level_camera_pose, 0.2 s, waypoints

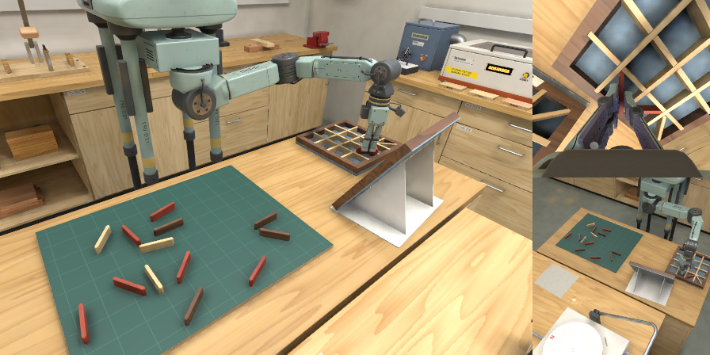R 367 488 964, 1 100 -1, 10 0 100, 7. Base. Camera 548, 2 55 84, 100 -4 0
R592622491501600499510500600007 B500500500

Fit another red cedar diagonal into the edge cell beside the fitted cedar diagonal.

R592625491500600500510500600000
